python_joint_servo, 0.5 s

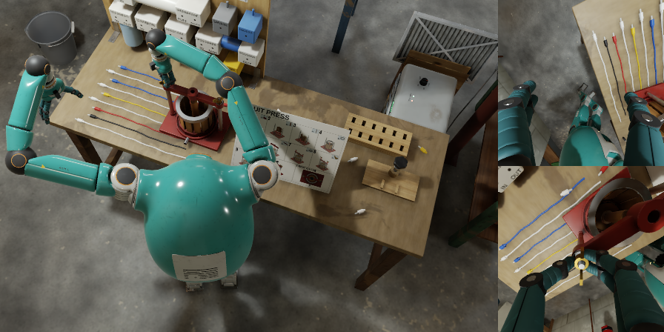R joints 131 15 -85 47 -63 97 26, 499 108 257, -1 -1 -100, -83 -55 1, 11, tips 0 -16 145, 12 10 146, -12 14 146. L joints 106 108 -63 98 -68 113 -30, 361 469 315, 1 0 -100, 64 -77 1, 126, tips 0 75 145, 12 -74 147, -12 -74 147. Torso joints 458. Base. Camera -621 -98 1771, 44 -5 -90, -7 -100 3
right.servo_j([2.284, 0.266, -1.479, 0.821, -1.103, 1.697, 0.462])
right.gripper.move(0.011)
right.move_thumb(0.000, -0.016, 0.145)
right.move_index(0.012, 0.010, 0.146)
right.move_middle(-0.012, 0.014, 0.146)
left.servo_j([1.848, 1.880, -1.096, 1.705, -1.188, 1.979, -0.516])
left.gripper.move(0.126)
left.move_thumb(0.000, 0.075, 0.145)
left.move_index(0.012, -0.074, 0.147)
left.move_middle(-0.012, -0.074, 0.147)
torso.move(0.458)
base.move(0.000, 0.000, 0.000)

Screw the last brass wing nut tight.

right.servo_j([2.312, 0.268, -1.547, 0.823, -1.038, 1.664, 1.217])
right.gripper.move(0.000)
right.move_thumb(0.000, 0.012, 0.130)
right.move_index(0.012, -0.009, 0.137)
right.move_middle(-0.012, -0.009, 0.135)
left.servo_j([1.847, 1.881, -1.097, 1.703, -1.188, 1.978, -0.519])
